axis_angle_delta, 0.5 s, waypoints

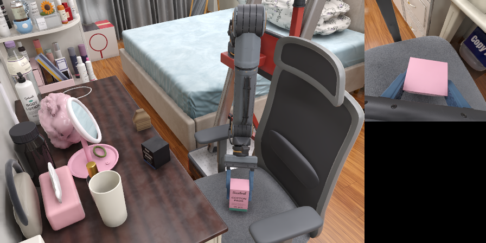R 406 468 554, 35 49 -80, 81 -58 0, 73. Camera 922 1119 1502, -33 -75 -57, -89 44 -6

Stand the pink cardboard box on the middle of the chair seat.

position: 0.0 0.0 -0.8; rotation: -0.87 -0.48 0.06 0.1; gripper: 6.8
